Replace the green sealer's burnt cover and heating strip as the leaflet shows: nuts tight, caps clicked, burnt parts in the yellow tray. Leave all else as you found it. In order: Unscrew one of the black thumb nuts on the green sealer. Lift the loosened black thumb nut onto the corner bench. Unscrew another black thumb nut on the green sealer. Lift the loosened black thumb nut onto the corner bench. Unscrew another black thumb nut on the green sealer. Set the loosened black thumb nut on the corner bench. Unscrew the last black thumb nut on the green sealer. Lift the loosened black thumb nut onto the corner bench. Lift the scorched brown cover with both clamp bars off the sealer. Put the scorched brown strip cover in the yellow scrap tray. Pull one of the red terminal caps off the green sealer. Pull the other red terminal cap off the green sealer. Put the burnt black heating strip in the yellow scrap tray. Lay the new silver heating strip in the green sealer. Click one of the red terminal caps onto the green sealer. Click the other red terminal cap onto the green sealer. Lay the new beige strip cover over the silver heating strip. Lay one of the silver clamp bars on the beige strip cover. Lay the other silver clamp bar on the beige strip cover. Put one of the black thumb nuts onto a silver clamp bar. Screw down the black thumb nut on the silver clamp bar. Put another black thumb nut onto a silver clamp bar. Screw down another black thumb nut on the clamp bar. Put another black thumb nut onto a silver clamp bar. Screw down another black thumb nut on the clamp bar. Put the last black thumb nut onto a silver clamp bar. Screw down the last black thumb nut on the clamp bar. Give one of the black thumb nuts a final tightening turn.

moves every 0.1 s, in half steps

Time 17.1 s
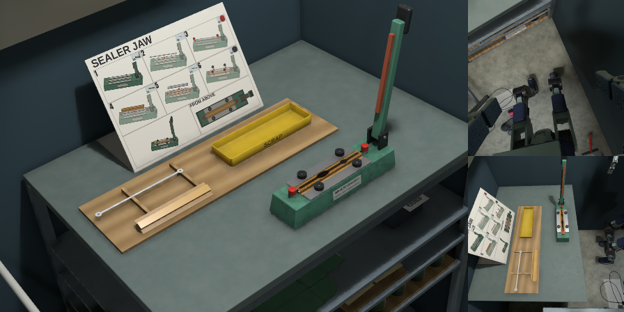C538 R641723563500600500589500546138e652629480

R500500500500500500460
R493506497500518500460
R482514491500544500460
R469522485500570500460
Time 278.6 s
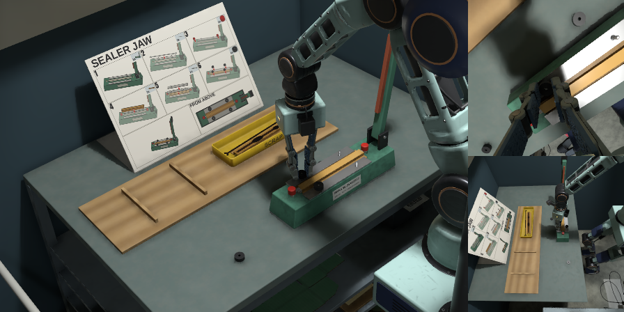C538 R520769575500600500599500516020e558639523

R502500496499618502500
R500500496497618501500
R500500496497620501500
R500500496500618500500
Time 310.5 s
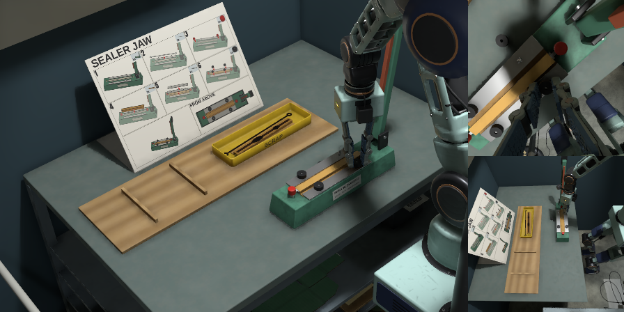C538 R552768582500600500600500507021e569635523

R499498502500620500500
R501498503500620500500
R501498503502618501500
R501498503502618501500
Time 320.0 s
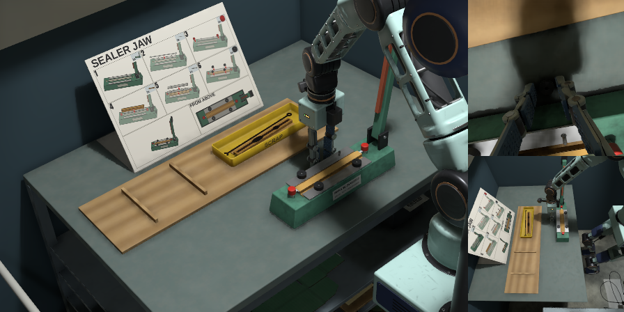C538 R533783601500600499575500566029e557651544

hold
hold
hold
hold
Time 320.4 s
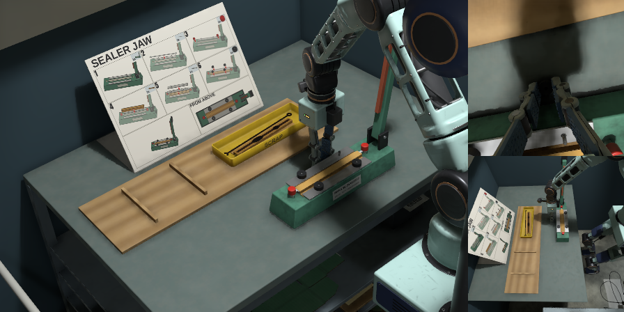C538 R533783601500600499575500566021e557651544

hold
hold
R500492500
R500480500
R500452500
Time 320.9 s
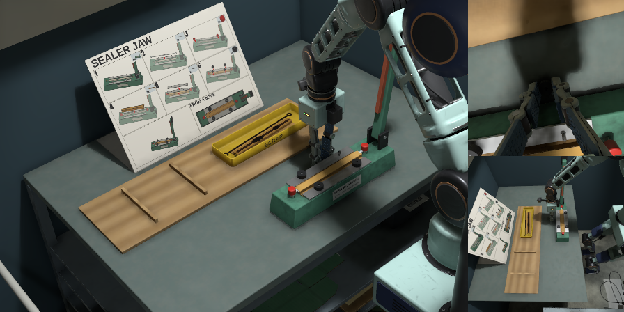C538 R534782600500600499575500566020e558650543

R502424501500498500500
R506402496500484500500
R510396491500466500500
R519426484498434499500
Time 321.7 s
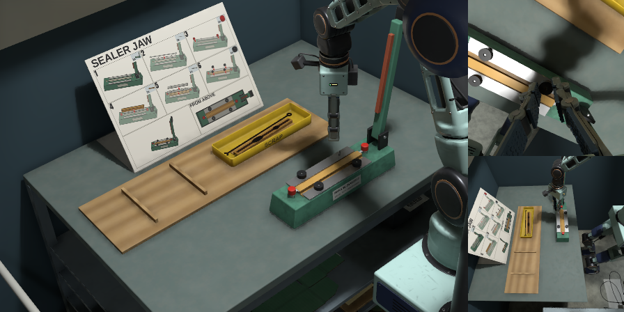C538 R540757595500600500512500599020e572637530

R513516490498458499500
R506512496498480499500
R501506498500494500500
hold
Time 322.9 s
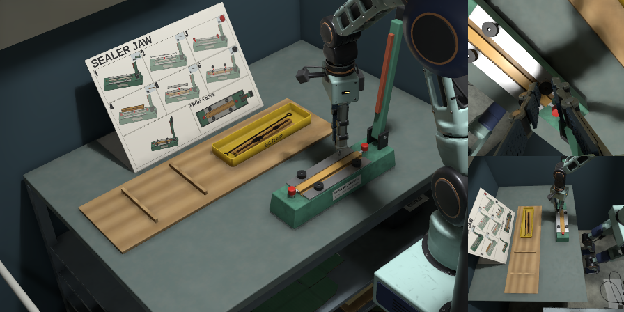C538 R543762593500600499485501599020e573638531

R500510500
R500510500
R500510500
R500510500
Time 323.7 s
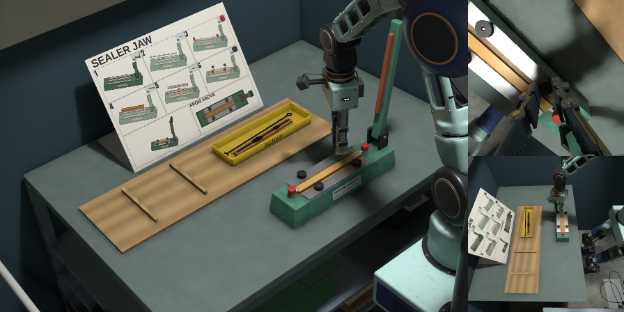C538 R543766593500600499485501599020e572639534

R501512498
R500512500
R500510500
R500510500
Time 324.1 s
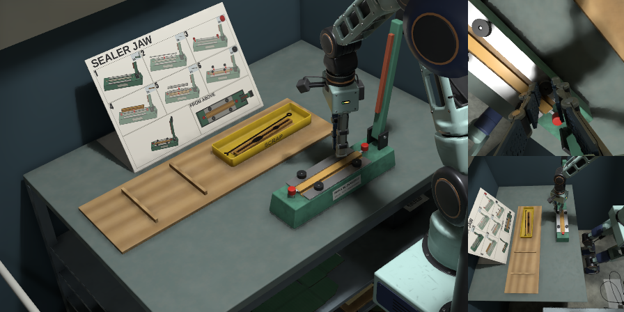C538 R543768593500600500485500599020e572639534

hold
R500500500
hold
hold
hold
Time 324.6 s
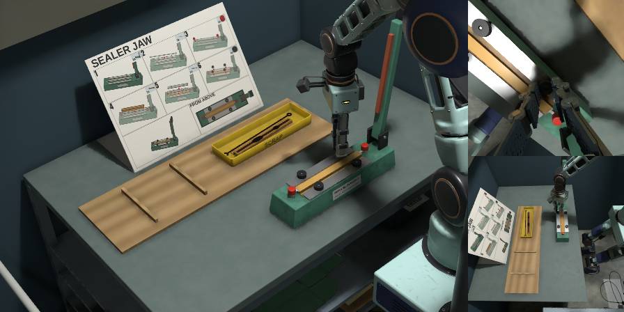C538 R543768593500600500485500599020e572639534

hold
hold
R500502500498546499500
R500502500500594500500
R500502500500612500500
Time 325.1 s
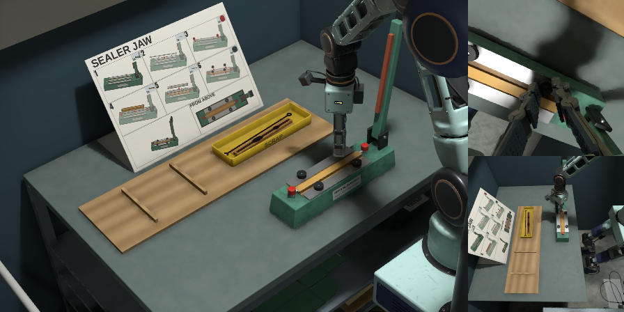C538 R543768593500600500518500598020e570639534

R501502498500616500500
R501502498500614500500
R501502498500614500500
R501502498500614500500
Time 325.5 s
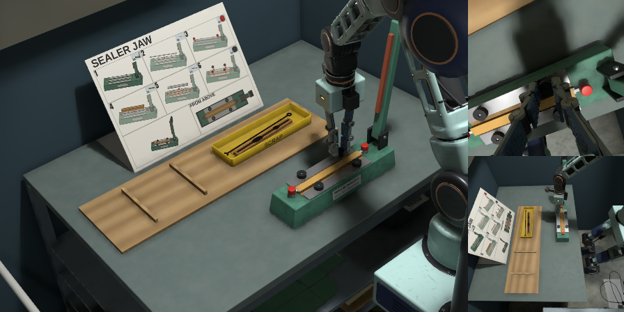C538 R543768593500600500587500550020e565640531

R501502498500614500500
R499502497500614500500
R499502497500614500500
R499502497500614500500
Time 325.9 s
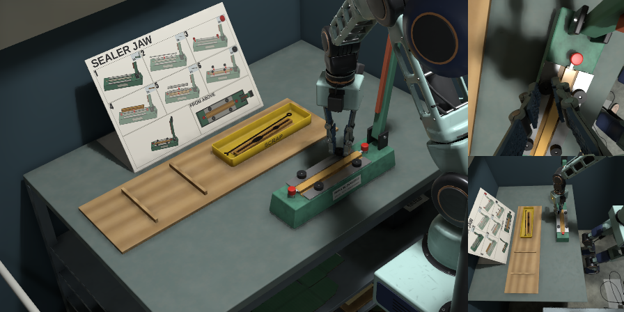C538 R543768593500600499590499457020e559641529

R501502498500614500500
R499502497500612500500
R499502497500614500500
R499502497500614500500
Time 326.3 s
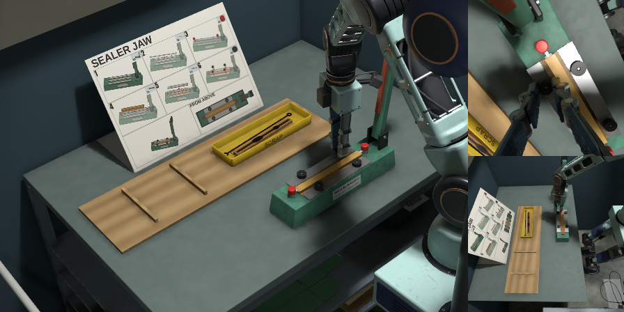C538 R543768593500600499527499404020e553642527

R499502497500614500500e460512482
R499502497501614498500
R499502497501612498500
R499502497501614498500
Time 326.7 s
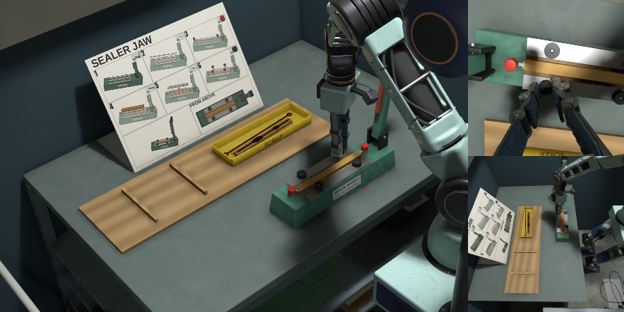C538 R543768593500600499445499417020e545645524

R499502497501608498500
R499502497501568498500
hold
hold
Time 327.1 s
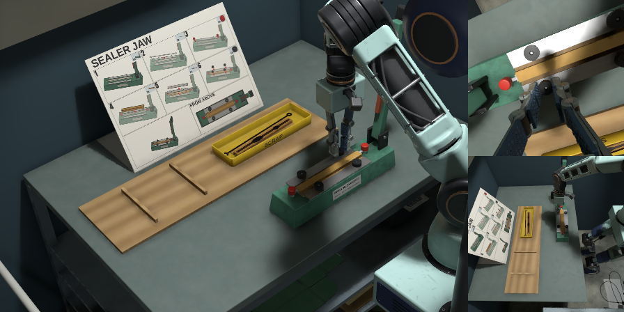C538 R543768593500600499416499446020e540648522

hold
R499502497500452500510
R499502497500404500509
R500500500502384501500
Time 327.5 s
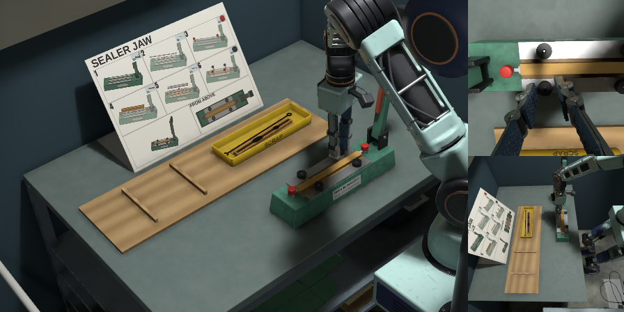C538 R543768593500600499448499414030e543646523

R499500502502386501500
R500500500500386500500
R502500501501384498500
R500498500500388500500
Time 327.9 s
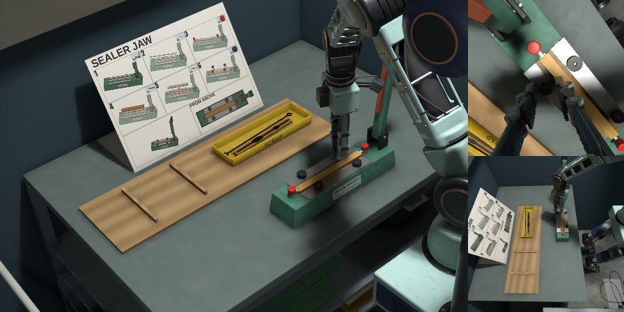C538 R543768593500600500532500405030e551643526

R500498500500386500500
R499500502500386500500
R500500500498388499500
R500500500500388500500
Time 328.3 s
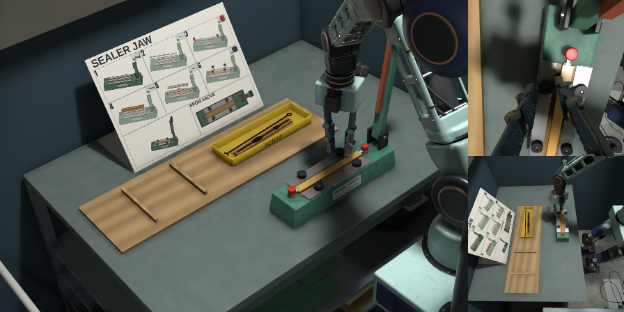C538 R543768593501600500592499462030e558641529

R500500500500388500500
R500500500500386500500
R500500500498386499500
R500500500498386499500
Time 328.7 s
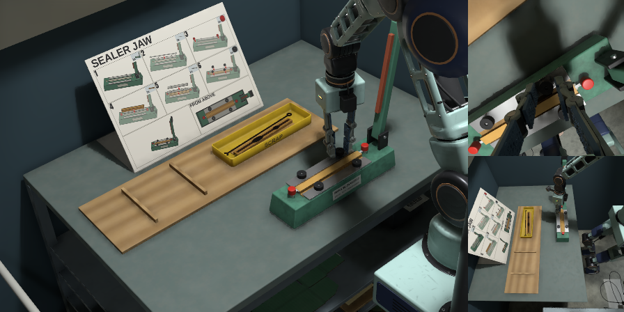C538 R543768593501600500594500535030e564640531

R500500500500386500500
R500500500500388500500
R500500500498386499500
R500500500498386499500
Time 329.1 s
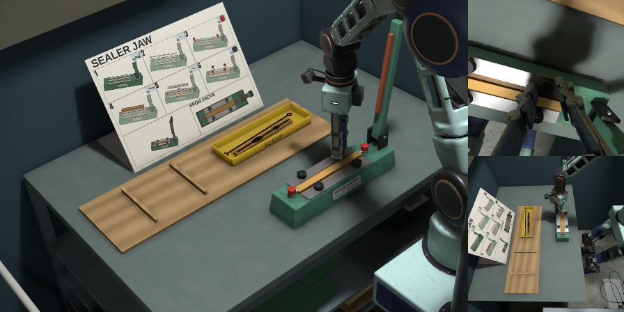C538 R543768593501600500524500597030e569639533

R502500501500404500482
R500500500499482502500
R500500500499566502500
R498502499500608500500
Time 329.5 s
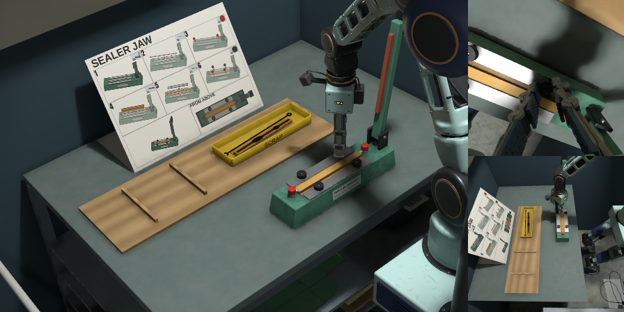C538 R543768593500600500529500596021e571639534

R498502499500614500500
R498502499500614500500
R498502499500614500500e467502485
R500502500500612500500
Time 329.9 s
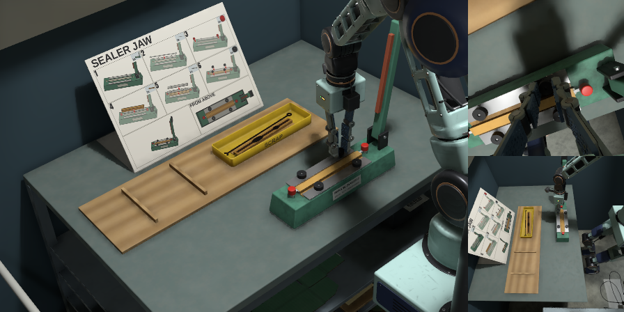C538 R543768593500600500592500540021e565640531

R500502500500614500500
R500502500500614500500
R500502500500614500500
R500502500500612500500
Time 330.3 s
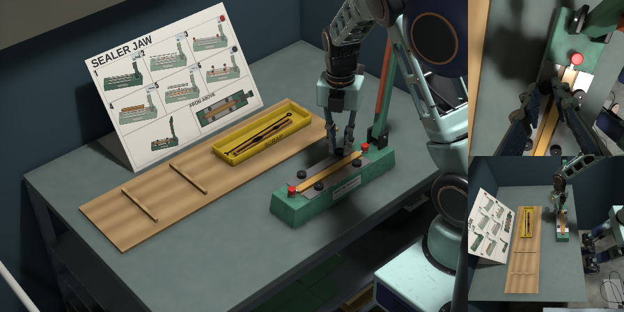C538 R543768593500600499590500457021e559641529

R500502500500614500500
R500502500500616500500
R501502498500614500500
R501502498501614498500
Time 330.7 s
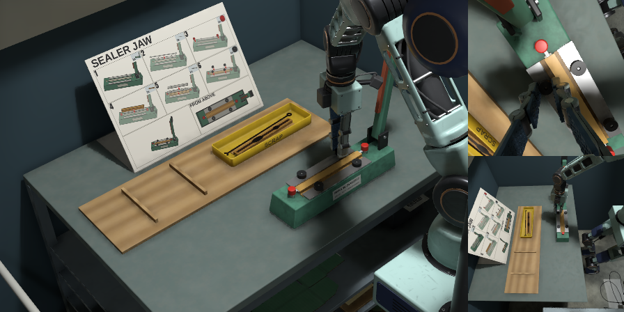C538 R543768593500600499527499404021e553642527

R501502498501612498500
R501502498501616498500
R501502498500614500500
R501502498500614500500
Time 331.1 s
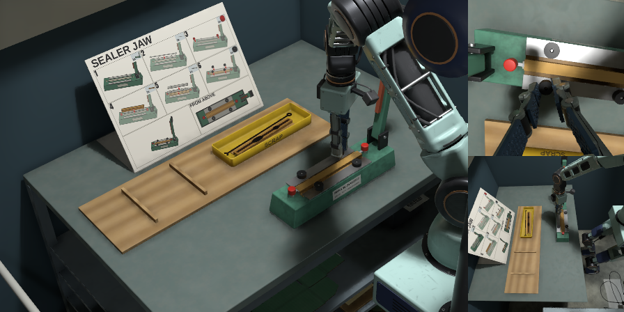C538 R543768593500600499453499412021e546645524

R501502498501606498500
R499502497501564498500
R499502497501524498500
hold
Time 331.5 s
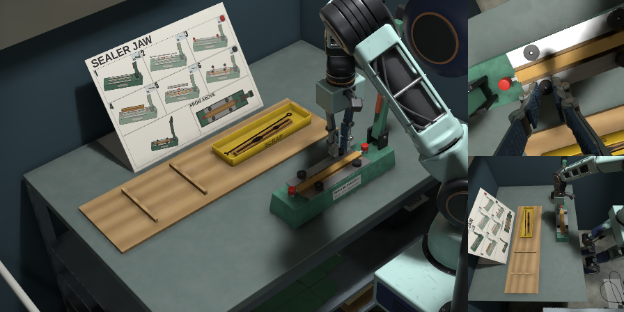C538 R543768593500600500416500446021e541647522

hold
R501502498500450500510
R501502498498402499509
R500500500501384498500
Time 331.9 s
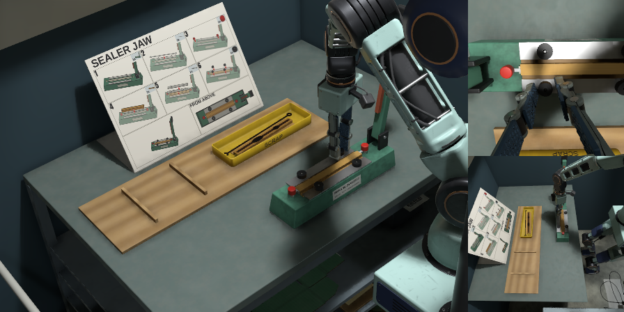C538 R543769593500600499440499420030e544646523

R499498502500388500500
R500498500500388500500
R501500503500386500500
R500500500500384500500
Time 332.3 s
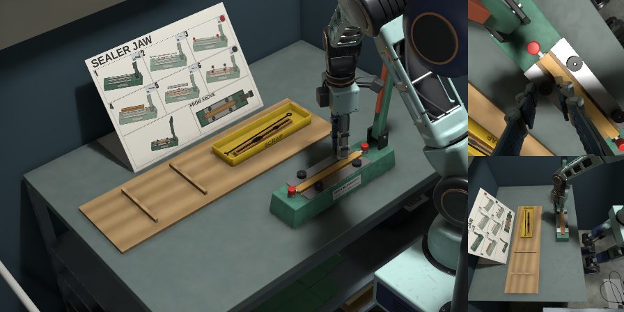C538 R543768593500600500532499405030e552643526

R500500500500384500500
R500500500500388500500
R500500500500388500500
R500500500498388499500
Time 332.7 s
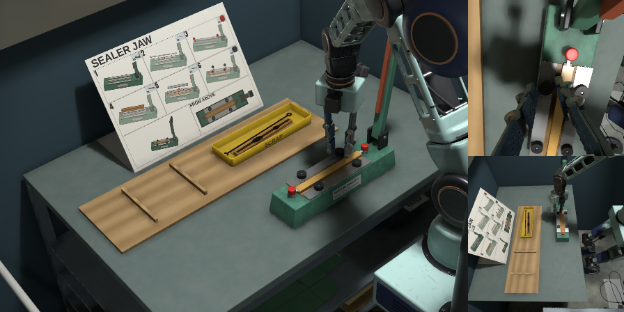C538 R543768593500600500588500453030e559641529

R500500500498388499500
R500500500500386500500
R500500500499386502500
R500500500498386499500
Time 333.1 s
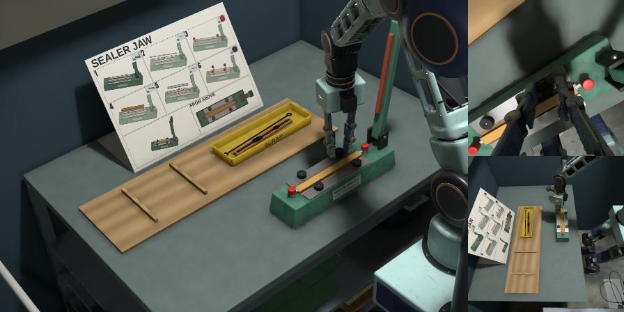C538 R543768593500600500589500545030e564640531

R500500500500388500500
R500500500500386500500e519498508
R503500499500386500500
R500500500500386500500
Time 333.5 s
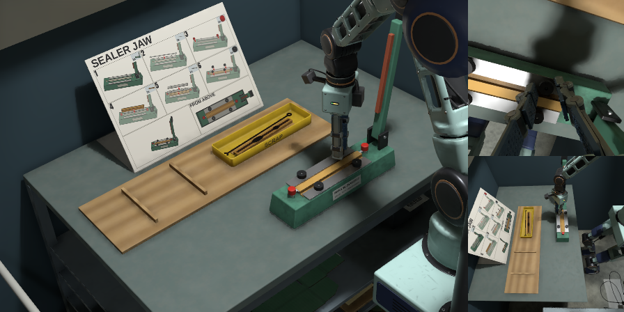C538 R543768593500600500525500597030e569639533

R500500500500402500482
R500500500500480500500
R500500500500566500500
R498500499500608500500
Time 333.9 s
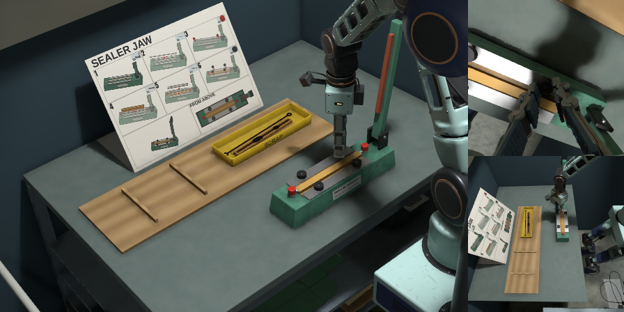C538 R543768593500600500529500596021e570639534

R498500499500614500500
R498500499500614500500
R500500500500612500500
R500500500500614500500
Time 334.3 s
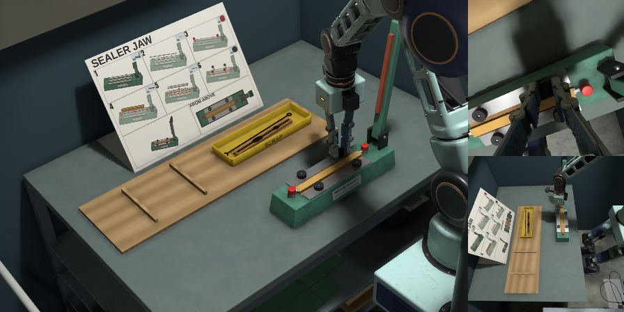C538 R543768593501600500592500540020e565640532

R500500500500612500500
R500500500500614500500
R500500500502614501500
R500500500502616501500
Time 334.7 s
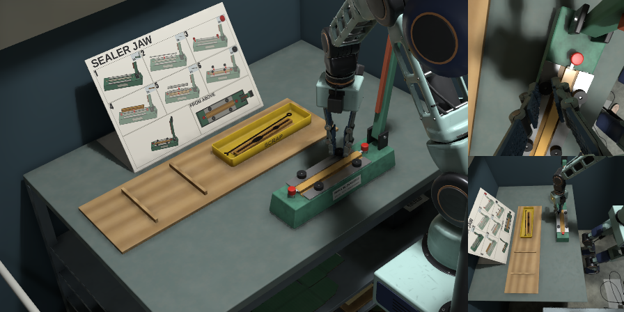C538 R543768593501600499590499457020e559641529

R500500500502614501500
R500500500502612501500
R501500498502614501500e466510484
R503498499502616501500
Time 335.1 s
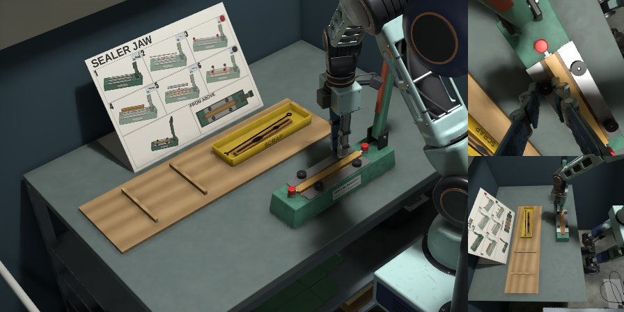C538 R543769593500600499527499404020e553642527

R501498498500614500500
R501498498501614498500
R501498498501612498500
R501498498500614500500
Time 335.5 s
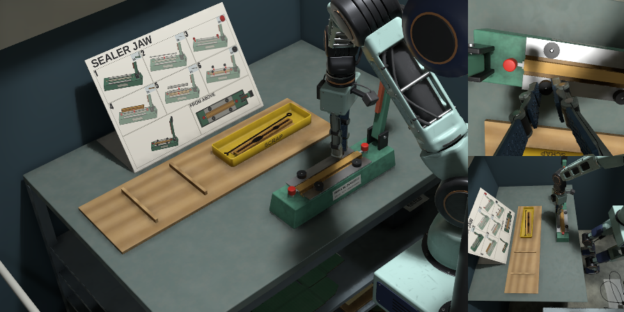C538 R543769593500600500445500417020e545645524

R501498498500604500500
R501498498501568498500
hold
hold
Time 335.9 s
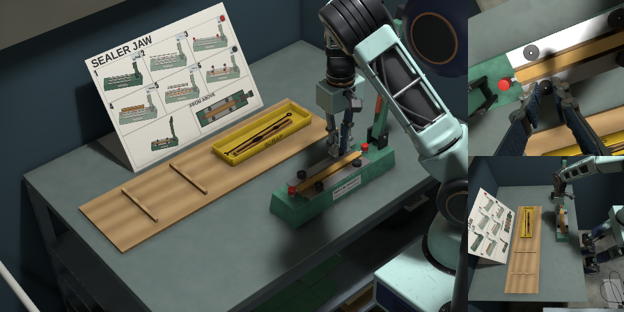C538 R543769593500600500416500446020e540648522

hold
R501498498498452499510
R501498498498404499500
R501498498500386500500
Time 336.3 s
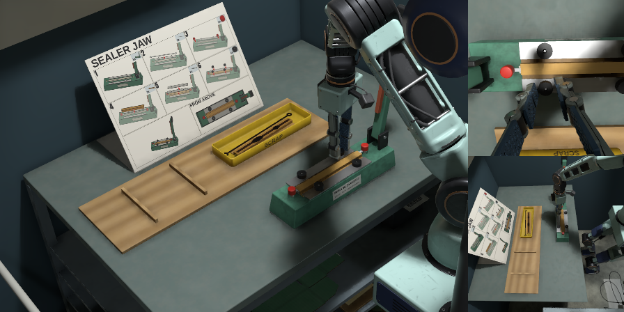C538 R543768593500600499449499414030e544646523

R500500500500386500500
R500500500500388500500
R499500502500386500500
R500500500500386500500
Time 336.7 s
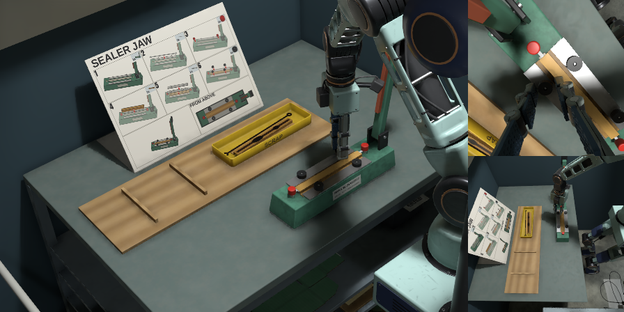C538 R543768593500600500532499405030e552643526

R500500500500386500500
R500500500500388500500
R500500500500388500500
R500500500500386500500
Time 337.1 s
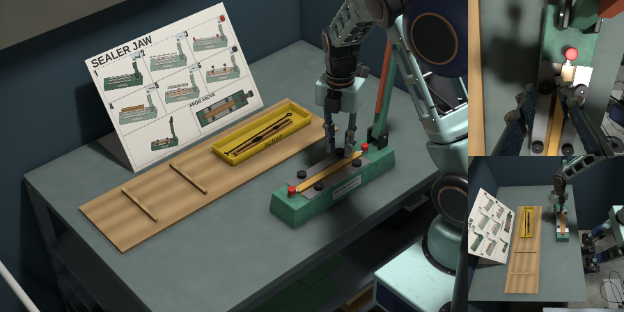C538 R543768593500600500592500461030e558641529

R502500501498386499500
R500500500498384499500
R500500500500386500500
R500500500500386500500
